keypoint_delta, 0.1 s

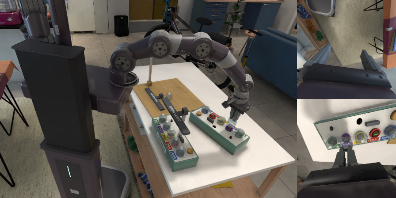R 483 654 787, 13 98 11, -59 -1 81, 12. L -655 507 1197, 0 100 0, -98 0 22, 94. Base. Camera 803, 4 58 81, 100 -6 0

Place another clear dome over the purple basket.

R499503502498500501504501494 L500500501 B500500500
